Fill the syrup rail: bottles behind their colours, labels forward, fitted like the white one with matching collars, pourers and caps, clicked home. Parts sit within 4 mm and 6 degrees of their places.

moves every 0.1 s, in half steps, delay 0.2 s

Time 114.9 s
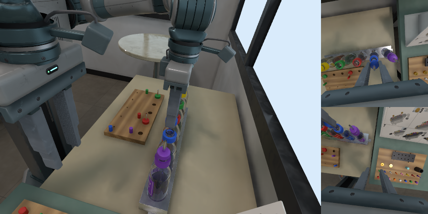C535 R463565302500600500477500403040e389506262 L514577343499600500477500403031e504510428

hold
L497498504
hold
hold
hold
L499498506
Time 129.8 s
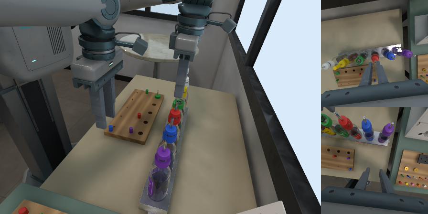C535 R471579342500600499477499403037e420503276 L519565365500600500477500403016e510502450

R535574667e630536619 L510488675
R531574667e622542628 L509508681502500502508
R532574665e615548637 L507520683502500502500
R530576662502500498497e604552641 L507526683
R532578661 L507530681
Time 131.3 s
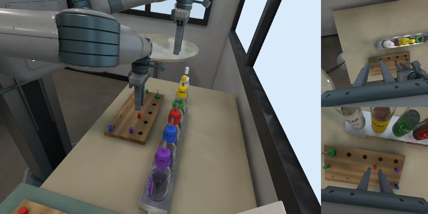C535 R485620413500600500477500403029e468526334 L523565450500600499477499403039e498511530

hold
hold
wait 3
R496498497 L497498495
R497498495 L495496493
hold
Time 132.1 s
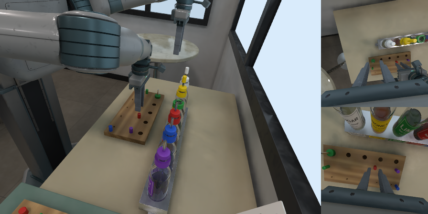C535 R485620413500600500477500403029e468526334 L523565451499600500477500403039e498511530

hold
hold
hold
R498520498 L498498500
R501542494
R501558494
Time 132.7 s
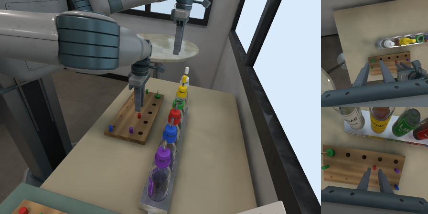C535 R485620413500600500477500403029e468526334 L523565450499600500477500403039e498511530

R501558496
R498542498
R498524500500500500471
hold
hold
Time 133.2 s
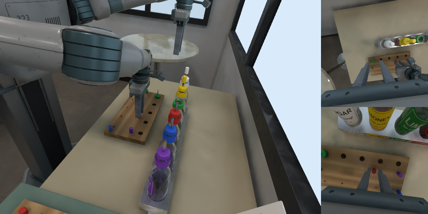C535 R486630412500600500477500403029e468533334 L523565450499600500477500403039e498511530

hold
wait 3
R501480494e499484496
R506458485e496466489
R518424464e488448470
R530400446e479436450
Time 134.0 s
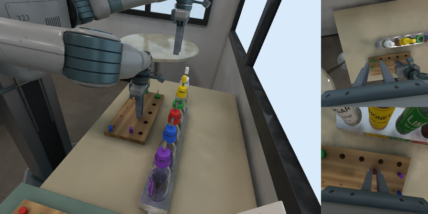C535 R486630412500600500477500403014e469533334 L523565450499600500477500403039e498511530

R541382427
R549376414
R554374409
R557374405
R555374405
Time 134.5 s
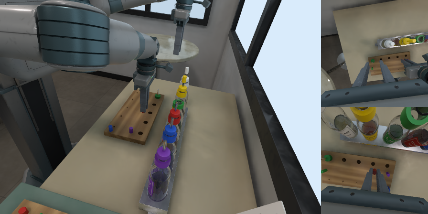C535 R492612402500600500477500403014e465521325 L523565450499600500477500403039e498511530

R555374403
R555374403
R557376403e466446469
R557376403e469446477
R555378405
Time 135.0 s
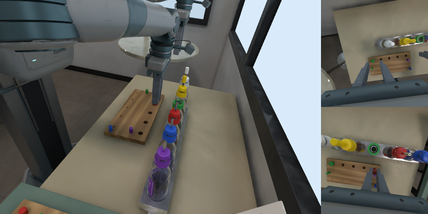C535 R504588384500600501477500403014e457509313 L523565450500600500477500403039e498511530

R547392416
R539410431
R530450452
R520484473
R510506487
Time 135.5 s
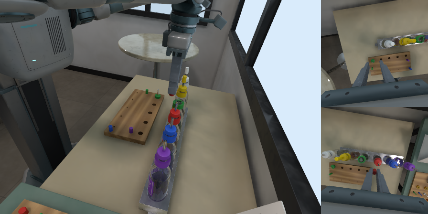C535 R515566367500600501477500403014e452500310 L523565450500600500477500403039e498511530

R505512495
hold
R498504498
hold
hold
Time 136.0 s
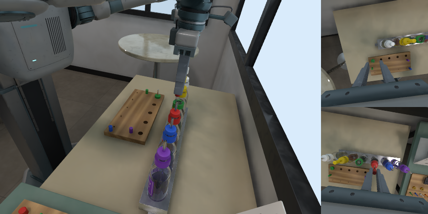C535 R518565363500600500477500403014e452500310 L523565450499600500477500403039e498511530

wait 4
R500510498
R502522498
R502528498
R500526498
R498522500
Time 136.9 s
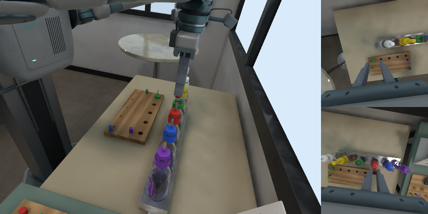C535 R519567363500600500477500403014e452501310 L523565450500600500477500403039e498511530

R496518499
R496512499
hold
hold
hold
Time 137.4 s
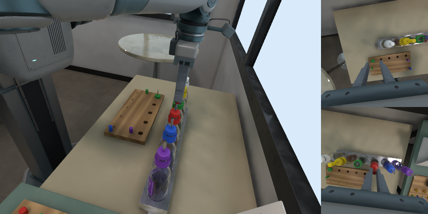C535 R519572363500600500477500403014e453504309 L523565450500600500477500403039e498511530

hold
R496508499 L487514504
R496518499 L478536511500500500503
R496518499 L465576519
R498512500500500500510 L456612526500500500503
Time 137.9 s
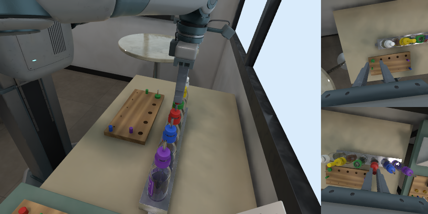C535 R519572363500600500477500403014e453504309 L523566450500600500477500403039e498511530

R498502500500500500509 L449640533
R498498500 L444654534e482568542
L442660534e480564541
R496492497 L445658532
R496480497 L451642527
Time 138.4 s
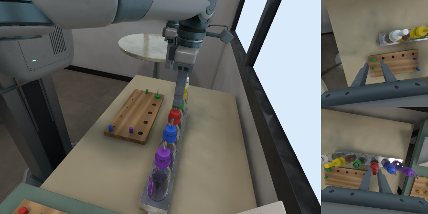C535 R519575363500600500477500403023e453505309 L515587455500600500477500403045e495521537

R496468497 L462620521
R498468500 L474588512
R498476500500500500477 L485560506
L492536501
R496496497 L496520499
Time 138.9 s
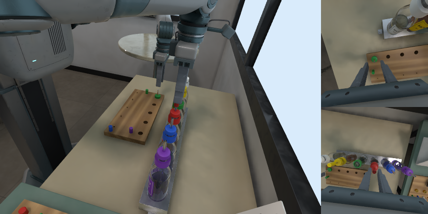C535 R519572363500600500477500403023e453504309 L507612460499600500477500403045e492532542

R496506499
R496516499e504504503
R496532499
R496542499
R496544499
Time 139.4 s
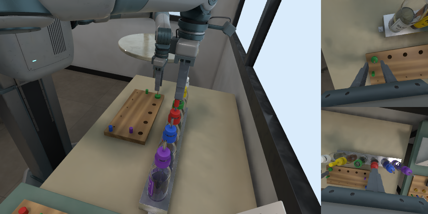C535 R519571363499600500477500403000e453504309 L506619460499600500477500403045e492534542

R496540497
R498520498
R496498497
R496476499
R491458503500500500500
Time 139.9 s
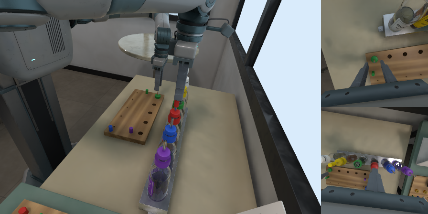C535 R519571363501600500477500403000e453504309 L506619460500600500477500403045e492534542

R474458512
R451478527500500498510
R427526542500500500508
R411572553500500500517e495518481
R402606560e502534484
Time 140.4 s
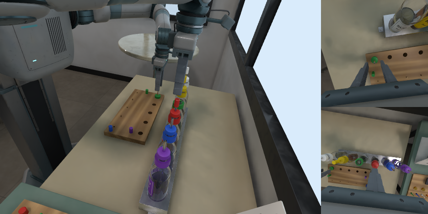C535 R517567365500600500477500403001e452501309 L506619460499600500477500403045e492534542

R395624563500500500517e508542489
R393630565e515552496
R393634563e520562501
R398636561e526566512
R402638558
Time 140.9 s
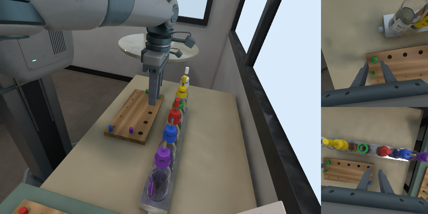C535 R499586376501600499477499403030e452506306 L506619460499600500477500403045e492534542

R420630549
R438614535
R462586523
R478560509
R489536504
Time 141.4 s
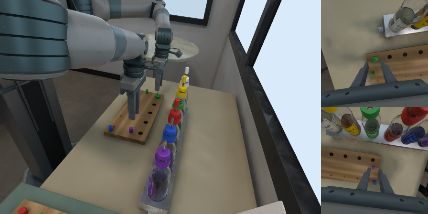C535 R483609386500600499477499403030e457519309 L506619460499600500477500403045e492534542

R494520499
hold
hold
hold
hold
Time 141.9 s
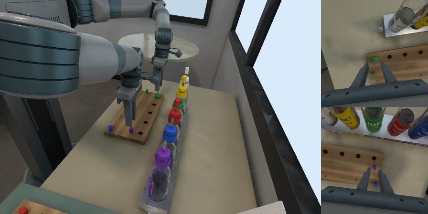C535 R479620388500600500477500403030e458525310 L506619460499600500477500403045e492534542

R498520498
R500542498
R500558498
R500558498e505538505
R498544500
R498526500500500500470
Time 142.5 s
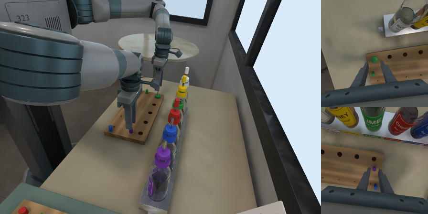C535 R480625387500600500477500403030e459529311 L506619460499600500477500403045e492534542

R496510499
hold
R496500499
hold
hold
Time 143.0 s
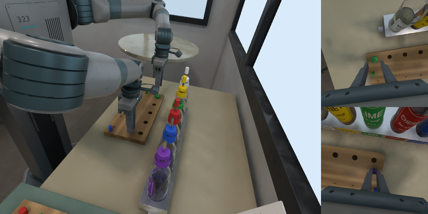C535 R480631387500600500477500403015e459532311 L506619460499600500477500403045e492535542

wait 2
R499478492
R505454479
R518420450
R530396424
R540382399
R544376385e434424425
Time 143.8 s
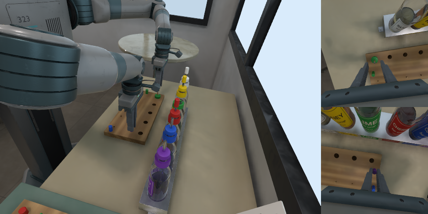C535 R481623383500600500477500403015e458528309 L506619460499600500477500403045e492535542

R547376380e432428429
R549376376e433434437
R549378376e435442446
R549378374
R549376374
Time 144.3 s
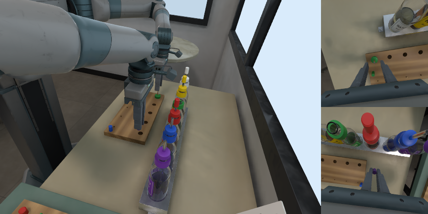C535 R491600361500600500477500403015e445514294 L506619460499600500477500403045e492534542

R547376374
R547378374
R547380378
R541392389e479466495
R534410406e488470502
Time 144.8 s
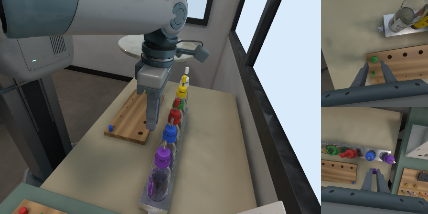C535 R502576337500600500477500403015e434505286 L506619460499600500477500403045e492534542

R526450437e497482506
R518484462
R511508483
R507512493
hold
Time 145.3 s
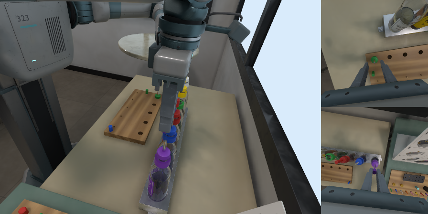C535 R508564323500600500477500403015e431500286 L506619460499600500477500403045e492534542

hold
hold
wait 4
R496512499 L498528498
R496524497 L500556498
R498532498 L500578498
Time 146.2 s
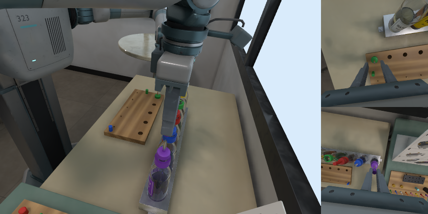C535 R509566322500600500477500403015e432501286 L506619460499600500477500403045e492534542

R498530498 L500580500
R498524500 L498560500
R496518499 L496534499500500498460
L496512499500500498460
L498502500500500498460
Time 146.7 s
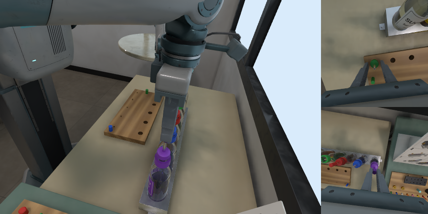C535 R509571322500600500477500403015e432503285 L506632460499600500477500403045e493540540

L498500500500500500490
R498500500 L498500500500500500490
L498500500500500500490
hold
hold
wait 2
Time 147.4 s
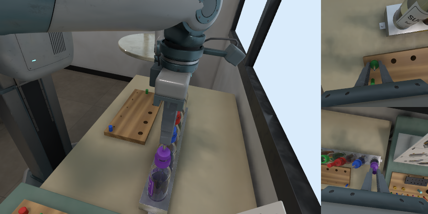C535 R509572322500600500477500403015e433504285 L506633460500600500477500403031e494541540

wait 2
R498510500
R498518500
R496518499
R496510497500500500510
R496502499500500500509
R498500500
hold
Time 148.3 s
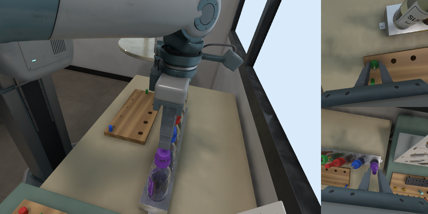C535 R509575322500600500477500403024e433505284 L506633460500600500477500403031e494541540

R498492500
R498478500
R498466500
R498466500
R498476500500500498476 L498496500
L498478500e502486498
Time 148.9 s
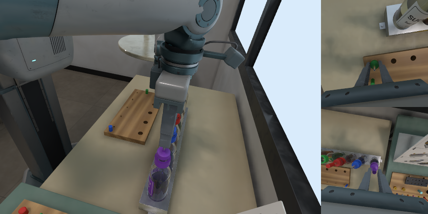C535 R509573322500600500477499403024e433505285 L506633460500600500477500403031e494541540

R496496499 L498454498e499478504
R496504499e504500503 L500418490e502462498
R496514499e504502503 L500388476e510452489
R496532499e506518499 L502372448e528444464
R496544497e509526497 L506368422e544440434
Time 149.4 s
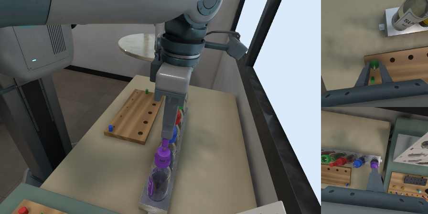C535 R509570322500600500477500403000e432503285 L506629460500600500477500403031e493538541

R496544497 L508374396
R496538497502500502500 L512382380
R499520496 L514390371
R498498498 L514394367
R496480499 L512394364e546436371
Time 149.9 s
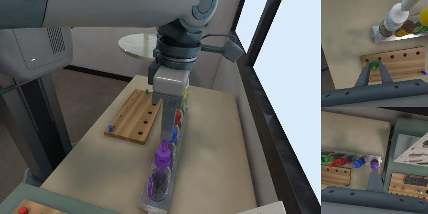C535 R509571322502600499477500403000e432504285 L508603445500600500477500403031e501526529

R491468507 L512392364e536430368
R471470528 L508392366
R451488557 L508394368
R430522587 L510400364
R419550605500500500510e500504498 L517410361
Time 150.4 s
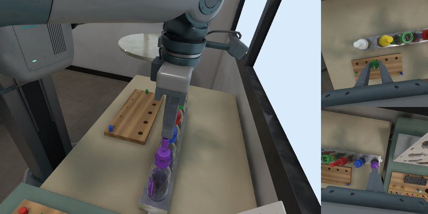C535 R509569323500600500477500403000e432502285 L512583419499600501477501403031e511514504

R412570616e510510503 L527440362
R407580619500500500508e517514509 L538472372
R405584621e526520514 L541514403
R405586623502500500508e535522522 L540544435
R407588621 L533554467
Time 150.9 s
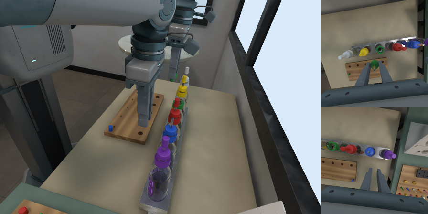C535 R494578342501600499477499403018e431502285 L516568393499600501477501403031e513505478

R406588623502500502503 L524548485
R407588621 L515532494
R407588621 L507520497
R407592617e576550570 L502510498
R412594612e579552583
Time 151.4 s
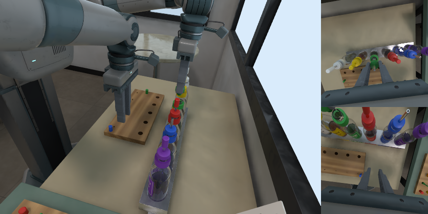C535 R476595365500600499477499403029e440507291 L523576384499600500477500403031e514510469

R425590596e570560575
R442584574e555564561
R463566545
R478550523
R491532509
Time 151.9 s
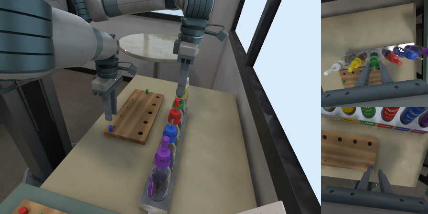C535 R460613385500600499477499403029e455517306 L524578384500600500477500403031e514511469

R495520503
hold
hold
R498500500
hold
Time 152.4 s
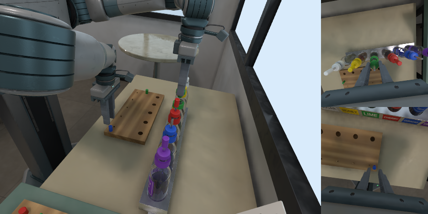C535 R458620388500600500477500403029e457523309 L524578384500600500477500403031e514511469

hold
hold
hold
L497498504
hold
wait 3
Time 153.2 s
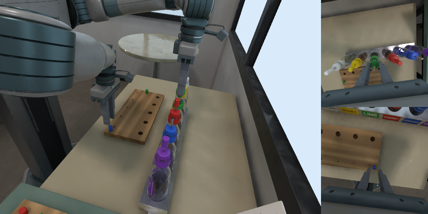C535 R458620388500600500477500403029e457523309 L524578384500600500477500403031e514511469

R500520500 L498510500
R502542498 L498522502
R502558498 L498534502
R500558498 L498536502e504518499
R498544500 L498534502e504518501
R498526502500500498470 L498528500e502512498
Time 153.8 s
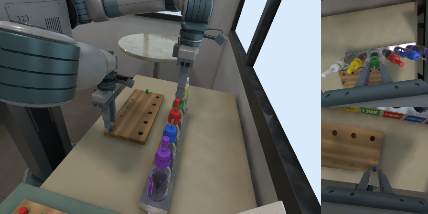C535 R459626388500600500477500403029e458527309 L524581385500600500477500403031e515513469

L498518500e503514496
R498502502 L498508500500500500510e501506494
R498500500 Le501504496
hold
L498496500
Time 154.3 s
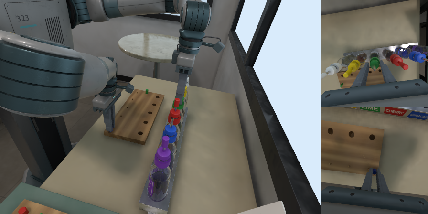C535 R459631388500600500477500403015e458531310 L524586385500600500477500403041e515515469

hold
hold
hold
L498484500
L498470502
L498468500
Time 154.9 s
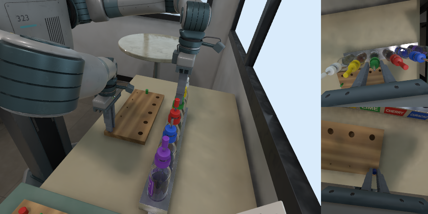C535 R459631388500600500477500403015e458531309 L524586385500600500477500403041e515514469

L498476502500500500471
hold
L498498500
L498506500
L496516499
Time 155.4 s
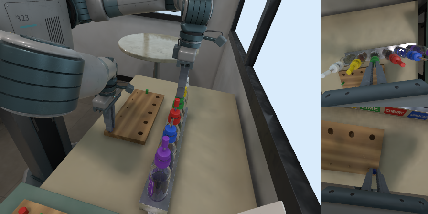C535 R459631388500600500477500403015e458531309 L524581385500600500477500403012e515512469

L496532499
L498542500
L498544502
L498542502
L498520502
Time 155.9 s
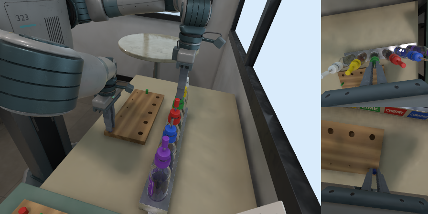C535 R458631388500600500477500403015e458531309 L523583385500600499477499403012e515513469

R502496498 L498498502
R507478493 L498476502
R516454486 L498450502
R535420469 L496410501e488450496
R556396450 L491382507500502498500e484436500
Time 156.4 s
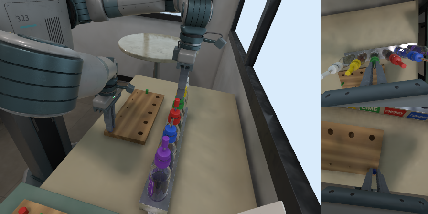C535 R459630387500600500477500403015e458531309 L524582385499600500477500403012e515514469

R577380433 L484390526500508500500e485442518
R589376422 L476418549500516500503
R597376418e445422451 L467468586500526500500
R600376416e449432460 L456512617500534500503
R600376416e456442469 L449550634500540500500
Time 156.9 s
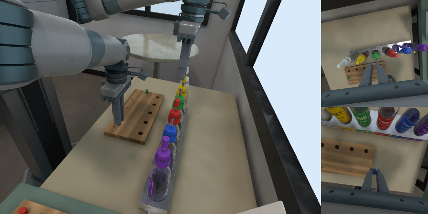C535 R472609376500600500477500403015e451517300 L522564389500600500472500404015e513504472

R600376416e463450478 L445570639500546500504
R600378416e472456488 L443582639502548502500
R600378414e482462497 L443586637502552502504
R600378412e491464507 L443588637502552502500
R598380416e500466516 L445590637502554500503
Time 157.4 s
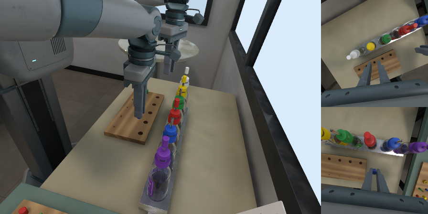C535 R492586360500600500477500403015e442505294 L512574414500600499446500416027e512509497

R586392424e507472521 L443590637502554500500
R572412436e513478524 L443588637502554500500
R551450457 L443588637502552502500
R532486473 L443590635500550502500
R516506486 L446596631500546502500
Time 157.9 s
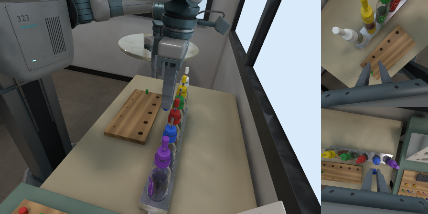C535 R510565346500600501477501403015e440498296 L502592441500600500420500440030e504522523

R507512493 L449598624500544500500
L456596603502536500500
L466586576502528500500
L477568545
L488550523
